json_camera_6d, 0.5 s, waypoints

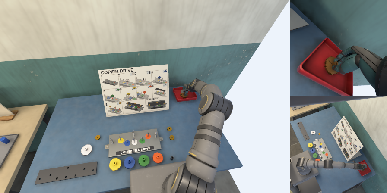R 295 -23 956, 2 65 76, -1 -76 65, 7, tips 13 29 104, 20 50 105, 5 47 105. Base. Head -9 47. Camera 705, 0 -69 -73
{"arm": {"position": [0.295, -0.023, 0.956], "rotation": [-1.000, 0.024, 0.007, -0.014, -0.760, 0.650], "gripper": 0.007, "thumb": [0.013, 0.029, 0.104], "index": [0.020, 0.050, 0.105], "middle": [0.005, 0.047, 0.105]}, "base": [0.000, 0.000, 0.000], "head": [-0.161, 0.814]}

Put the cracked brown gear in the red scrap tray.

{"arm": {"position": [0.295, -0.023, 0.956], "rotation": [-1.000, -0.001, 0.031, 0.021, -0.760, 0.650], "gripper": 0.011, "thumb": [0.013, 0.027, 0.105], "index": [0.020, 0.053, 0.105], "middle": [0.005, 0.049, 0.105]}, "base": [0.000, 0.000, 0.000], "head": [-0.164, 0.812]}
